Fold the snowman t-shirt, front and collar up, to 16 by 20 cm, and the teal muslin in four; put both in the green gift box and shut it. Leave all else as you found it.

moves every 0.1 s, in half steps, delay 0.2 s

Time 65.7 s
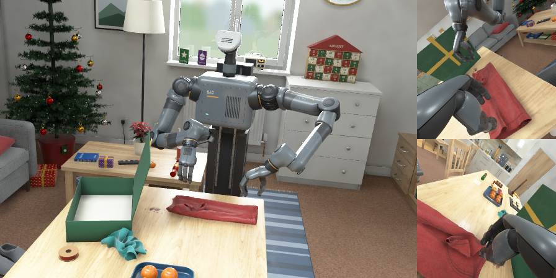C520 R493697664500600500484500401005t517536624i524558625m506558625r486558621e450688758 L562702652500600500599500488039t516481624i526425625m506425625r485425621e643620707

R505508493
R511516482
R514524477
R517528474
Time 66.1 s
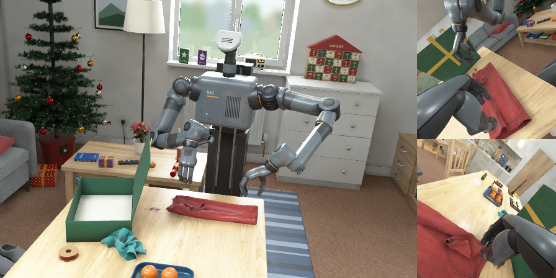C520 R494698661500600500484500401005t517536624i524558625m506558625r486558621e451688757 L562702652500600500599500488039t516481624i526425625m506425625r485425621e643620707

R517534474
R517536474
R514540480
R514542485
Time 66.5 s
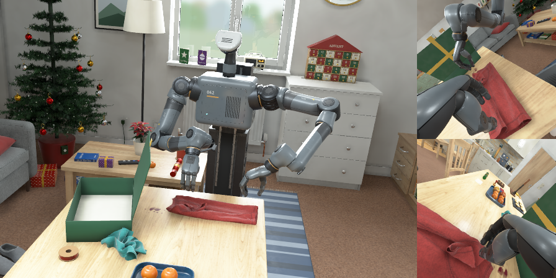C520 R498705655500600500484500401005t517536624i524558625m506558625r486558621e454687753 L563702652500600500599500488039t517481624i526425625m506425625r485425621e643620707

R510542491
R507542496
R506542500
R503540503
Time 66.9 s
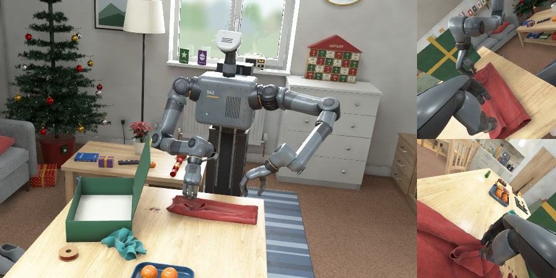C520 R500714652500600500484500401005t517536624i524558625m506558625r486558621e456688753 L563702652500600500599500488039t517481624i526425625m506425625r485425621e643620707

R503536503
R503530503
R501518504
hold
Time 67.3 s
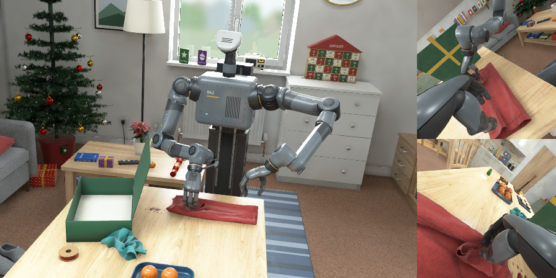C520 R501722652500600500484500401005t517536624i524558625m506558625r486558621e457689755 L563702652500600500599500488039t517481624i526425625m506425625r485425621e643620707

R500502503
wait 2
R501502510e495492483
R502502520
R503502524
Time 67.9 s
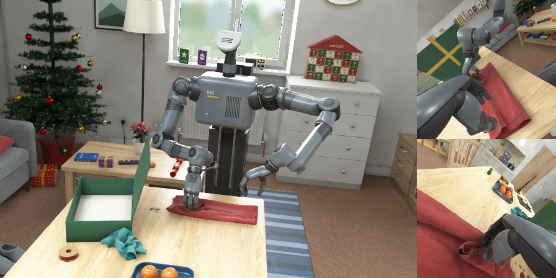C520 R501723652500600500484500401005t517536624i524558625m506558625r486558621e456689756 L563702652500600500599500488039t516481624i526425625m506425625r485425621e643620707

R503504527
R504502529
R504504531
R505502533
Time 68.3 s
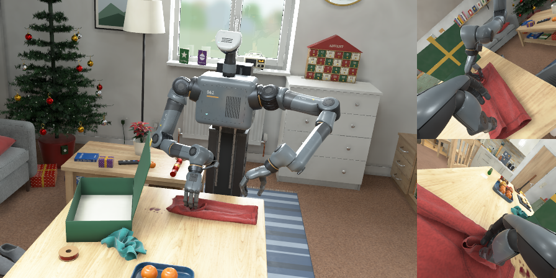C520 R501723657500600500484500401005t517536624i524558625m506558625r486558621e455690760 L563702652500600500599500488039t517481624i526425625m506425625r485425621e643620707

R505502536
R506500537
R508498539
R509496537
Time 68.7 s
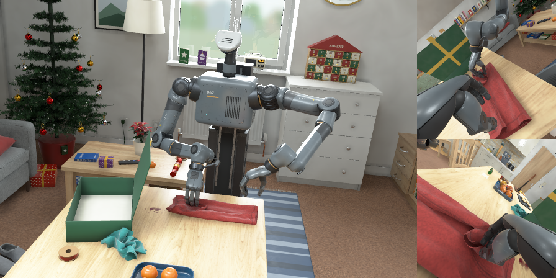C520 R502723664500600500484500401005t517536624i524558625m506558625r486558621e454691765 L563702652500600500599500488039t516481624i526425625m506425625r485425621e643620707

R506496537
R504486534
R502476533
R502472523
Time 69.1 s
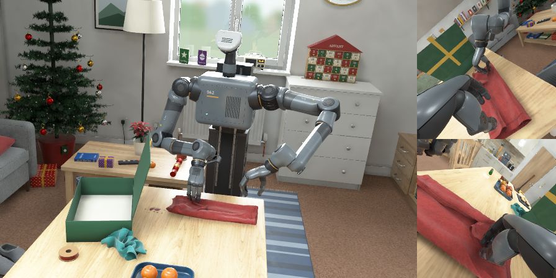C520 R504721672500600500484500401005t517536624i524558625m506558625r486558621e454692771 L563702652500600500599500488039t517481624i526425625m506425625r485425621e643620707

R499470514
R498468507
R500468503e499496466
R499470501
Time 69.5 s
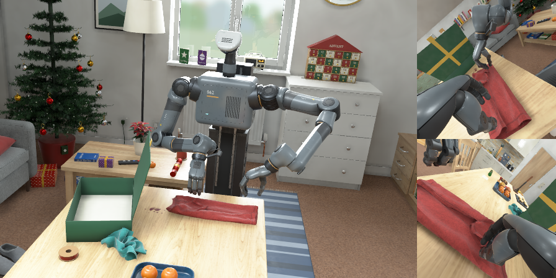C520 R504715675500600500484500401005t517536624i524558625m506558625r486558621e453692771 L563702652500600500599500488039t516481624i526425625m506425625r485425621e643620707

R496470501
R496470501
R494472500
R494474500
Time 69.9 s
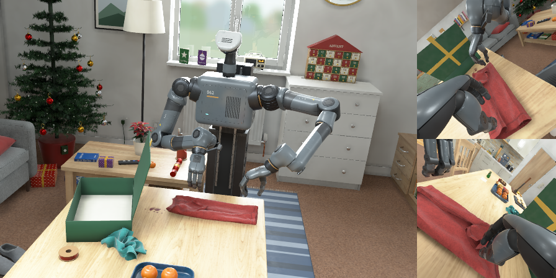C520 R503708675500600500484500401005t517536624i524558625m506558625r486558621e453691768 L563702652500600500599500488039t516481624i526425625m506425625r485425621e643620707

R496474501
R497476500
R496480498
R497490500
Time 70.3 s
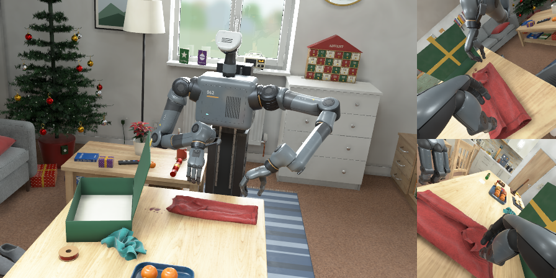C520 R502702675500600500484500401005t517536624i524558625m506558625r486558621e453691766 L563702652500600500599500488039t516481624i526425625m506425625r485425621e643620707

R500498503
hold
hold
R487508509 L487498504
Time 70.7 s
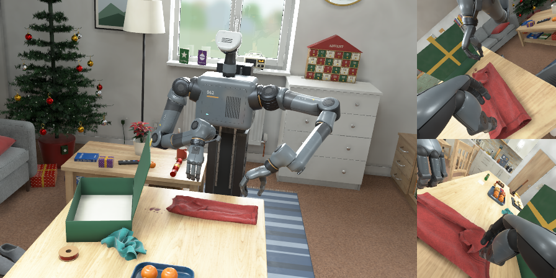C520 R502699674500600500484500401005t517536624i524558625m506558625r486558621e454691765 L563702652500600500599500488039t516481624i526425625m506425625r485425621e643620707

R471514515 L471496507t500501500
R464518519 L461494508
R462518521 L457492509
R458520522 L454494509500502500500
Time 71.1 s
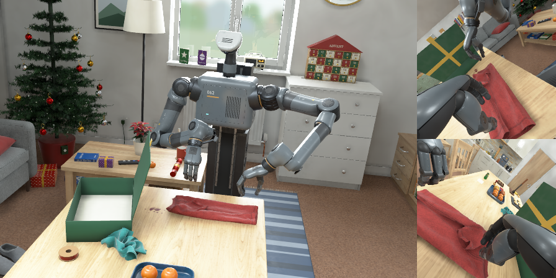C520 R497701676500600500484500401005t517536624i524558625m506558625r486558621e450691770 L557701652500600500599500488040t516482624i526425625m506425625r485425621e642621705

R458520522e470488521 L451496509i500499500m500499500r500499500
R458520522 L449496508
R458520522 L444498510
R458520522 L441498509
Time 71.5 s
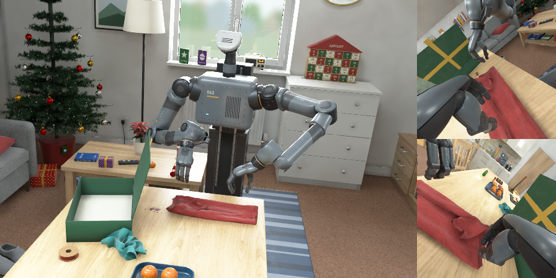C520 R487705681500600500484500401005t517536624i524558625m506558625r486558621e444688780 L546700653500600501599501487040t516482624i526425625m506425625r485424621e637622699

R459518520 L440498508499502499500
R464516516 L437500511
R467516514 L434500510500500500500
R468516512 L431502510
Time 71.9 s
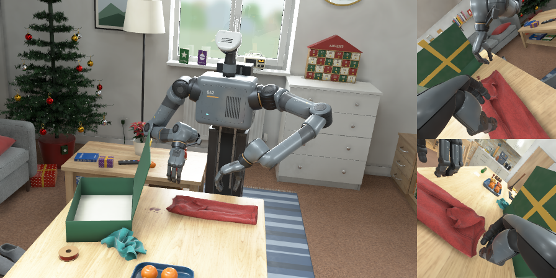C520 R478709684500600500484500401005t517536624i524558625m506558625r486558621e440685789 L532699655500600500599500486041t516482624i526424625m506424625r485424621e629624692

R468516512 L428506513
R470516511 L427510514
R472514511 L426510513
R474512510 L428512513
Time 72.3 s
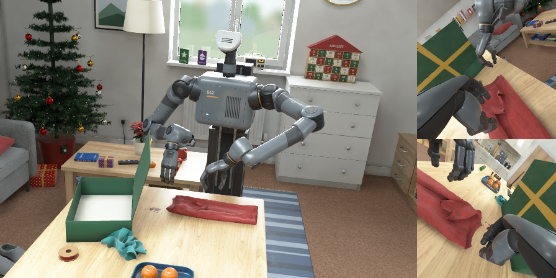C520 R471712686500600500484500401005t517536624i524558625m506558625r486558621e438683795 L516701657500600501599500486041t516482624i526424625m506424625r485424621e618626685

R477512510 L431514513
R481510509 L438516512
R485510508 L444520512
R491506505 L453520510
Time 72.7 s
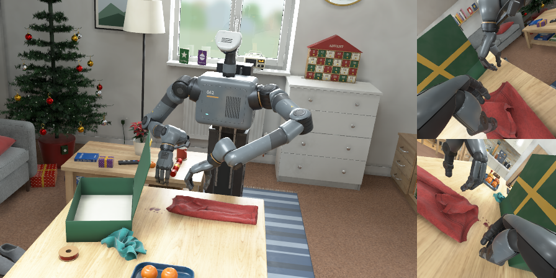C520 R466714688500600500484500401005t517536624i524558625m506558625r486558621e436681799 L499704659500600501599500486041t516482624i526424625m506424625r485424621e605628680

L461520511
L470526508
L474534507
L480540507
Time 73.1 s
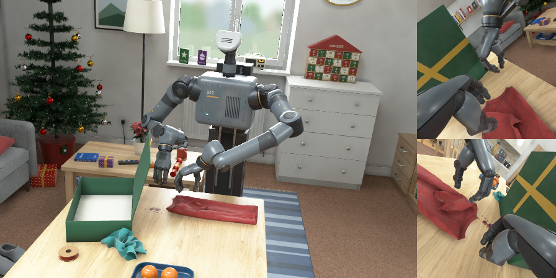C520 R465714688500600500484500401005t517536624i524558625m506558625r486558621e436680800 L491709660500600501599500486041t516482624i526424625m506424625r485424621e596632678

R500504503 L483542508
L484542506
L488536505
L496522504
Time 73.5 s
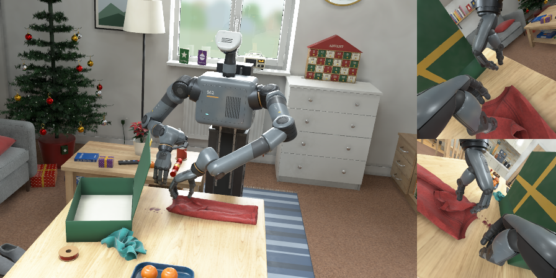C520 R465714688500600500484500401005t517536624i524558625m506558625r486558621e436680799 L487718661500600501599500486041t516482624i526424625m506424625r485424621e590638679

L501508504
hold
hold
hold
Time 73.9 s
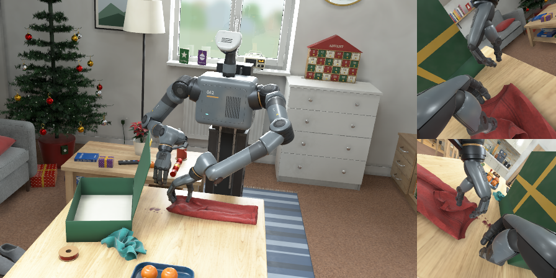C520 R465714688500600500484500401005t517536624i524558625m506558625r486558621e436680800 L486721661500600501599500486041t516482624i526424625m506424625r485424621e589640679

hold
hold
L500498503
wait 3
L503504503499500499500
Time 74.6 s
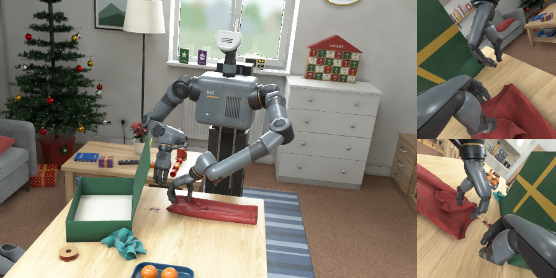C520 R465714688500600500484500401005t517536624i524558625m506558625r486558621e436680800 L486720661500600501599500486041t516482624i526424625m506424625r485424621e589639679

L501510501499500496500
L501516501499500496500
L501516501499500496500
L501516501499500496500
L501512501
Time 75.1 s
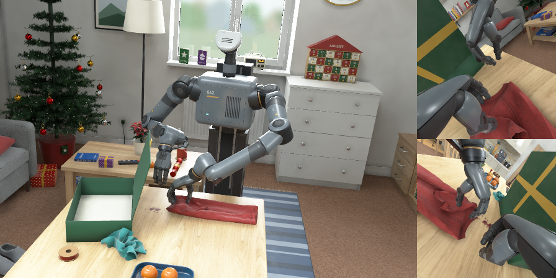C520 R465714688500600500484500401005t517536624i524558625m506558625r486558621e436680800 L486723660502600500599498486041t516482624i526424625m506424625r485424621e587640679

hold
L501502504
hold
hold
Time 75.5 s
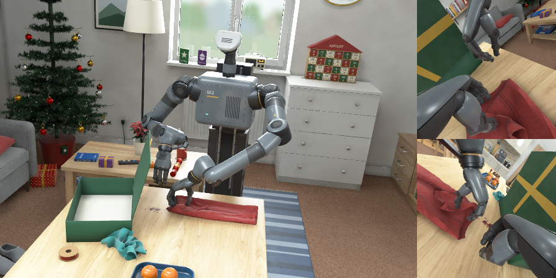C520 R465714688500600500484500401005t517536624i524558625m506558625r486558621e436680800 L487725660504600500599497486041t516482624i526424625m506424625r485424621e586641679

hold
L501502504
L501504504
L503506503
L501506501
L500506503
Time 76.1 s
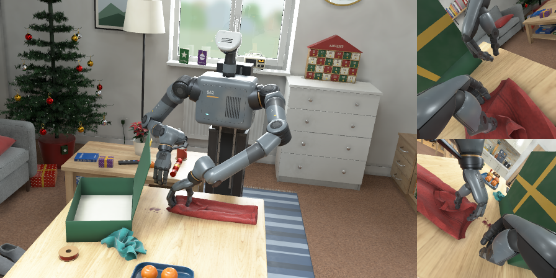C520 R465714688500600500484500401005t517536624i524558625m506558625r486558621e436680800 L487726660504600500599497486041t516482624i526424625m506424625r485424621e586641680

L501506504
L503508503
L503508503
hold
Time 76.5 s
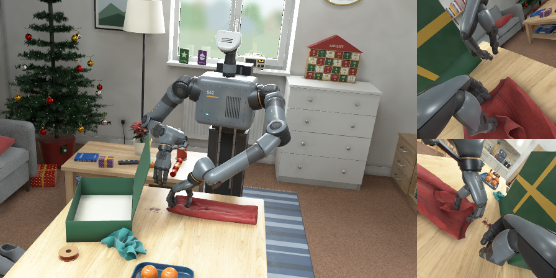C520 R465714688500600500484500401005t517536624i524558625m506558625r486558621e436680800 L486727660503600500599497486041t517482624i526424625m506424625r485424621e586642680

R500502503 L503508503
Lm500500499
L503506503t501500499
hold
Lt500499500i500502500r500503500
Lt500495500i500504499m500501500r501507500
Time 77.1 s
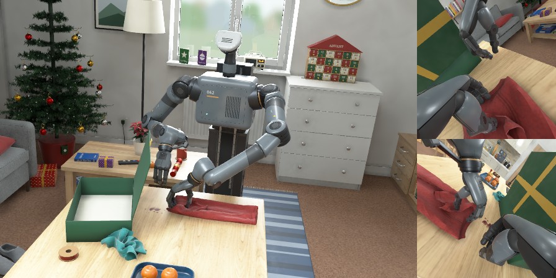C520 R465714688500600500484500401005t517536624i524558625m506558625r486558621e436680800 L486728660504600500599496486041t517483623i526424625m506424624r485424621e585642680

Lt500490499i500506499m500502500
Lt501487499i500506499m500503500
Lt501486498i500506499m500504499
L501506504t501489498i500505499m500504499r500502500
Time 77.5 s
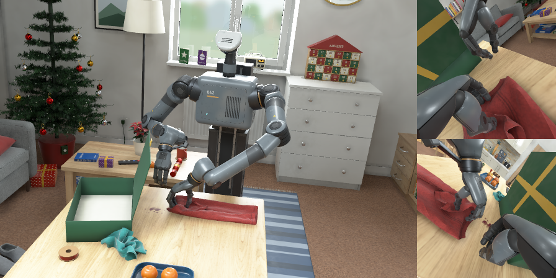C520 R465714688500600500484500401005t517536624i524558625m506558625r486558621e436680800 L487728660504600500599496486030t517475623i526431624m506427624r485431621e586642680

Li500504500m500504500r500503500
Lt500497500i500502500r500503500
Lt500497500i500502500m500503500r500503500
L501506504m500503500r500503500
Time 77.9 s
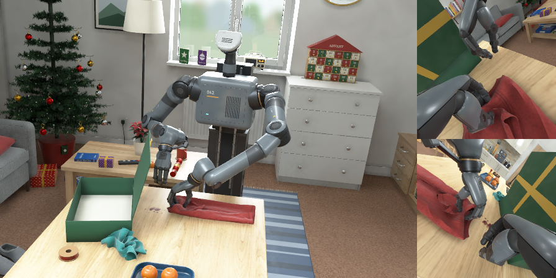C520 R465714688500600500484500401005t517536624i524558625m506558625r486558621e436680800 L487728660504600500599496486019t517469622i525435624m506431624r486434621e586643680

Lt500496500i500502500r500503500
Li500502500m500503500
Lt501494499i500503500r500502500
Lt501492498i500504499m500504499r500502500
Lt501490497i500505499m500504499r500503500
Lt501490497i500505499m500504499
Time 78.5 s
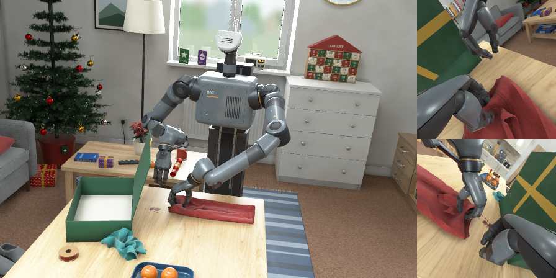C520 R465714688500600500484500401005t517536624i524558625m506558625r486558621e436680800 L487728660504600500599496486014t517467622i525438624m506434624r486437621e586643680

Lt501490497i500506499m500504499r500502500
Lt501489496i500506498m500504499r500502500
Lt502486495i499508497m500504499r500502500
L503506506t502485494i499509497m500504499r500502500
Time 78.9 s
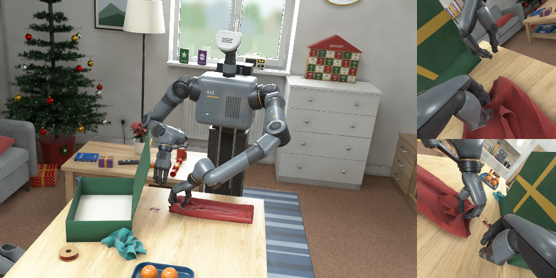C520 R465714688500600500484500401005t517536624i524558625m506558625r486558621e436680800 L486728660503600500599497486003t517461620i525442623m506439623r486440621e586643680

Lt502482493i499511496m500505499r500502500
Lt503480492i499512496m500506499
L501508504t503480491i499513495m500506498r500502500
Lt503479491i499515495m500507498r500502500
Lr500502500
L503506503t503478490i499515494m500507497r500502500
Lt503477490i499516494m500508497r500502500
Lr500502500
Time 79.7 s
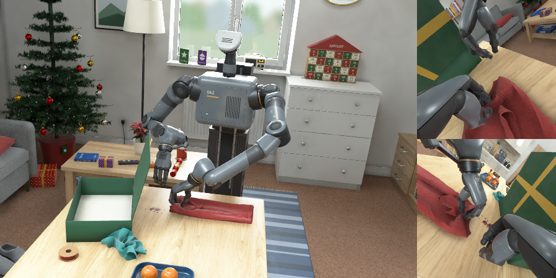C520 R465714688500600500484500401005t517536624i524558625m506558625r486558621e436680800 L486728660503600500599497486001t518459621i525442624m506441624r487445621e586643680

hold
Lt503476489i499517493m500508497r500502500
hold
Lm500509497
Li499518493
hold
L504506504r500502499
L504498504500500500500t503475488m500509496
L505488503500500503500
L505478503500500506500i498518492
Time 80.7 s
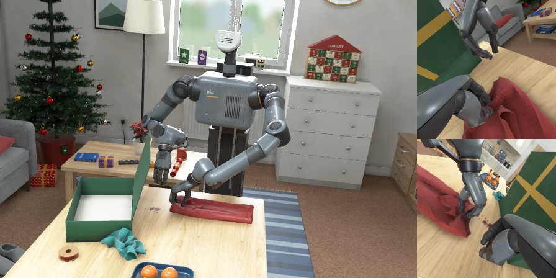C520 R465714688500600500484500401005t517536624i524558625m506558625r486558621e436680800 L487727660503600500599497486001t517459622i524442625m506443624r487447621e586643680

L505472503500500506500
L505472503500500506500
L505470503501500507500
L508470500501500507500
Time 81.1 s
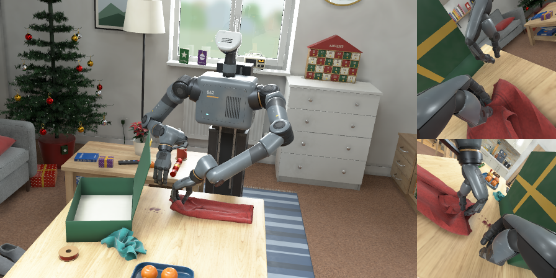C520 R465714688500600500484500401005t517536624i524558625m506558625r486558621e436680800 L487722660499600500599501486000t517459622i524442625m506443624r487448621e590641680

L510470502501500507500
L514470501501500507500
L517468501501500510500
L523468501501500510500
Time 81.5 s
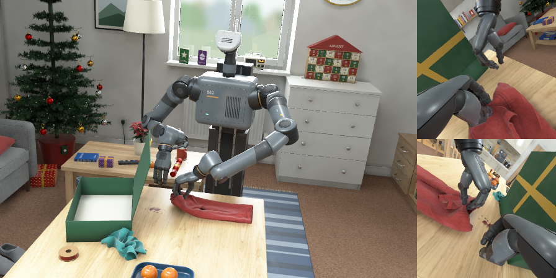C520 R465714688500600500484500401005t517536624i524558625m506558625r486558621e436680800 L489715660493600501599507486000t517459622i524442625m506443624r487448621e596639680

L528468499501500510500
L533470498502500511500
L536474498502500511500
L537476499502500511500
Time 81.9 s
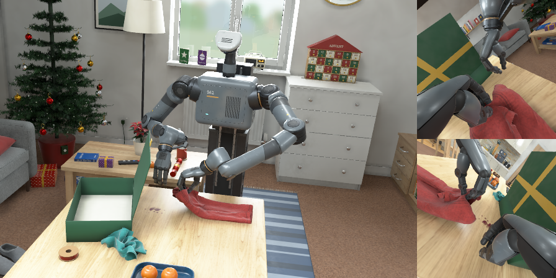C520 R465714688500600500484500401005t517536624i524558625m506558625r486558621e436680800 L495708659484599502598516486000t517459622i524442625m506443624r487448621e606640682

L537478499501500513500
L540480497502500514500
L543480497502500514500
L547482496502500514500
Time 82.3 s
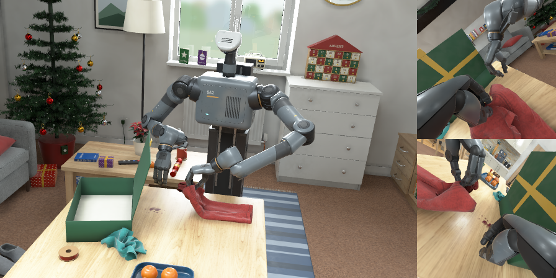C520 R465714688500600500484500401005t517536624i524558625m506558625r486558621e436680800 L504702658473596504595527487000t517459622i524442625m506443624r487448621e616642687

L548486497502500514500
L548492497504500513500
L548498497504500513500
L547502496501500513500
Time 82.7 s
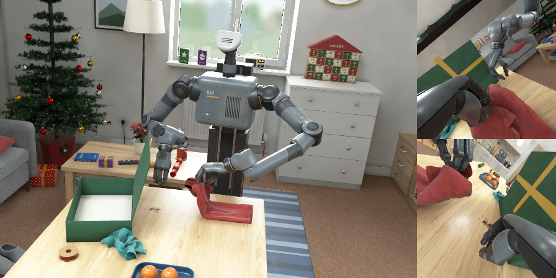C520 R465714688500600500484500401005t517536624i524558625m506558625r486558621e436680800 L513699656464593505592536487000t517459622i524442625m506443624r487448621e626645695

L550504496501500513500
L548504497502500511500
L548504497502500511500
L547504496501500510500
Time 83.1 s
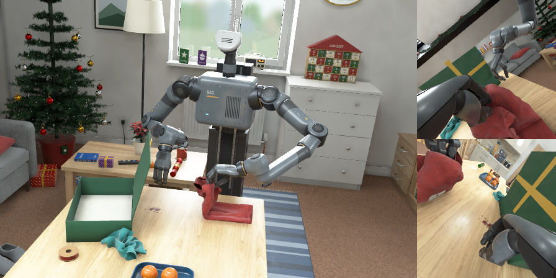C520 R465714688500600500484500401005t517536624i524558625m506558625r486558621e436680800 L523699655456589506589545487000t517459622i524442625m506443624r487448621e633649702

L546506497501498510500
L544510498502498509500
L544516498502500509500
L543520497501500510500
